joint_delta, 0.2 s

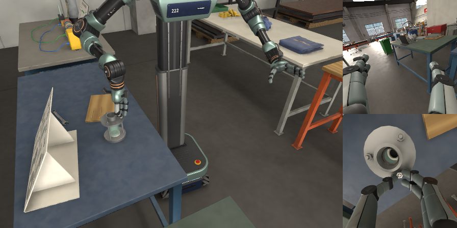R joints -25 51 112 46 -80 -129, 314 -416 129, 0 0 -100, -83 55 -1, 6, tips 0 -13 146, 12 12 147, -12 10 146. L joints -31 47 95 3 30 110, 467 381 247, 91 -40 -7, -41 -87 -28, 126, tips 0 75 145, 12 -74 147, -12 -74 147. Torso joints 933. Base. Camera 1243 -519 808, -75 29 -60, 36 93 0

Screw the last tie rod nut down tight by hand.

R503501496504500784494t500507498i500492498m500500500 L500500500501500499500 B500500500
